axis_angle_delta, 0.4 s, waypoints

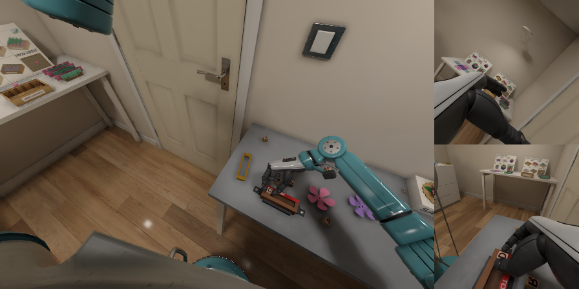R 410 -95 46, -55 14 -82, 27 96 -1, 8, tips 15 31 124, 15 64 125, 7 45 63. L 451 367 542, 93 35 -10, 35 -94 0, 96, tips 15 12 123, 21 -106 124, 4 -106 125. Base. Camera 141 20 561, 62 17 -77, 26 -96 0

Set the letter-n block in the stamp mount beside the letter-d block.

right position: 2.5 0.3 3.1; rotation: 0.04 -0.02 -1.00 12.0; gripper: 2.3; thumb: 0.0 -1.1 0.0; index: 0.0 0.8 0.0; middle: 0.0 -0.1 0.9
left position: 0.0 0.0 0.0
base: 0.0 0.0 0.0
